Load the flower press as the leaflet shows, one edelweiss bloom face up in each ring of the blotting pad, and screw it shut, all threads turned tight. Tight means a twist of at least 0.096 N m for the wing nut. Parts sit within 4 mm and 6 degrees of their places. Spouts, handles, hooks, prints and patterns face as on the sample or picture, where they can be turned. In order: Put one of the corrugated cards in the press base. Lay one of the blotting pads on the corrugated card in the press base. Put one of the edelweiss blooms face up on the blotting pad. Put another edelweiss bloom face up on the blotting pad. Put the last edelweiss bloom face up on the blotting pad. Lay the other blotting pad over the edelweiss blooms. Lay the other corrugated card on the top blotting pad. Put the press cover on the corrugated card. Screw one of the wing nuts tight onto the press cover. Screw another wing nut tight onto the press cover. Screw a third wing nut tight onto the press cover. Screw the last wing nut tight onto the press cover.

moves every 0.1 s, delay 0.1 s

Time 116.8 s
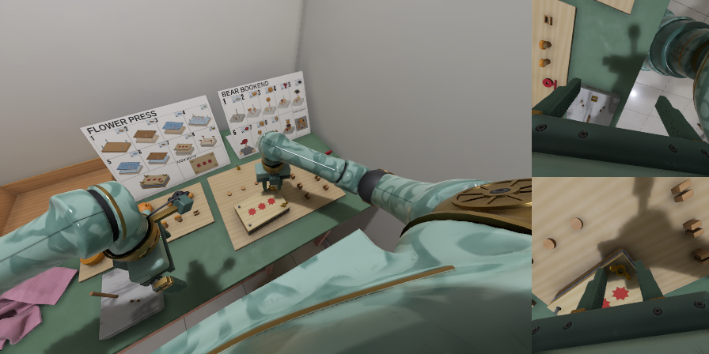C552 R505639343501600500594499534042e571591312 L450604273501600500554500416110e386568243

R501499500499454500500
R500500500500472500500
R500500500500491500468
R500500499500500500500
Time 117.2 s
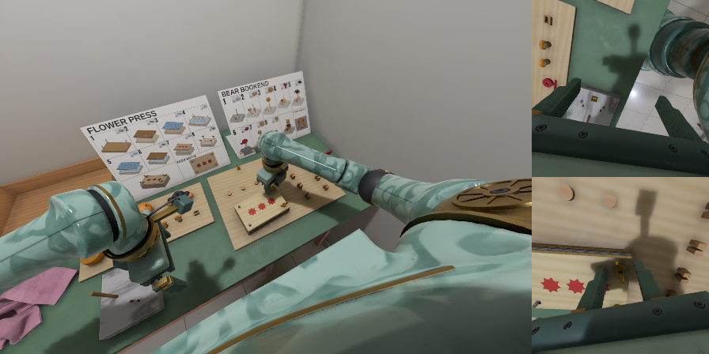C552 R505639343500600500563500577042e570591312 L450604273501600500554500416110e386568243

R500499500500504500500
R500499500500511500500
R500499500501519500500
R500499500501530500497
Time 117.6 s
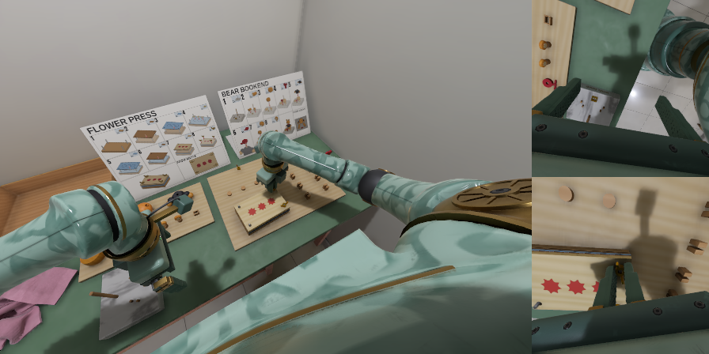C552 R505639343500600500572500570013e570591312 L449604273501600500554500416110e386568243

R500499500500541501490e500502498
R500500500501549501500
R500500499501553500500
R500500499501555500500
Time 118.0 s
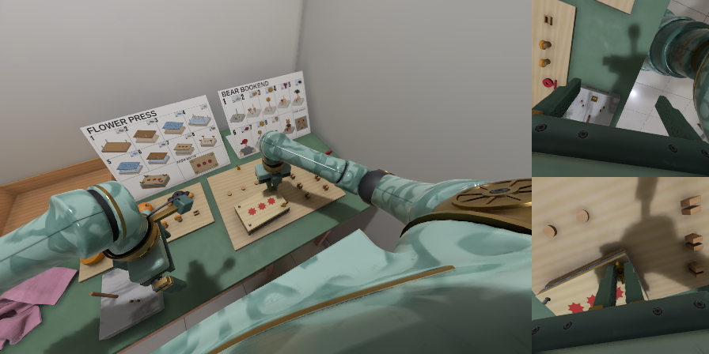C552 R505639343500600500599500512012e570591312 L449604273501600500554500416110e386568243

R500500499501555500500e499502498
R500500499501554500500
R500500499501555500500
R500500500501555500500e500502499
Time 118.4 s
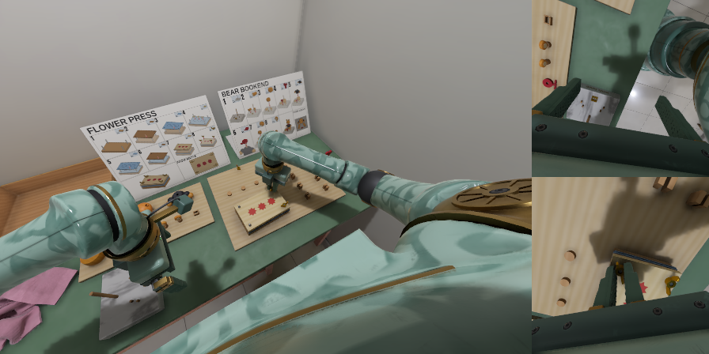C552 R505639343500600500576500435012e570591312 L449604273501600500554500416110e386568243

R500500500501555500500
R500500499501555500500
R500500499501556500500e500501498
R500500499501556500500
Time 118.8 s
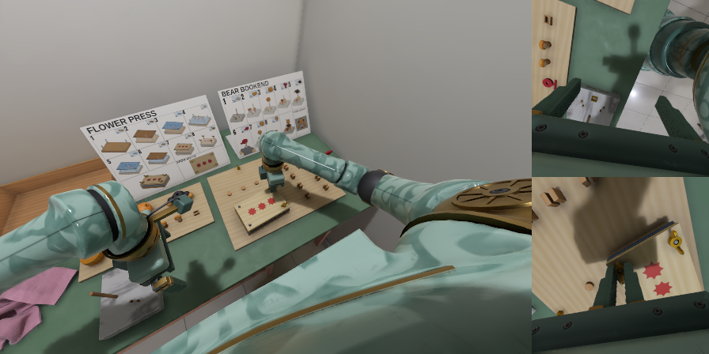C552 R505639343500600499503499400012e570592311 L450604273501600500554500416110e386568243

R500500499502555500500
R500500499502555500500e499502498
R500500499501555500500
R500500499501555500500
